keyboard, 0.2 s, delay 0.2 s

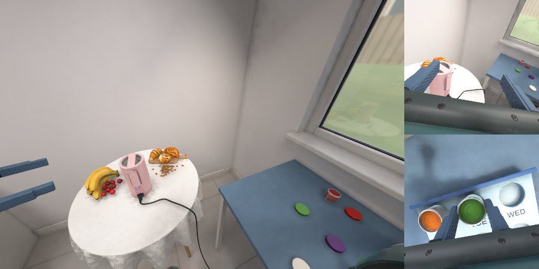R 712 555 72, 25 97 9, 31 1 -95, 47. L -388 253 232, 64 19 75, 76 1 -65, 110. Base. Camera 1388, 0 51 86, 100 0 0

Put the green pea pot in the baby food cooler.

R> f1 x10
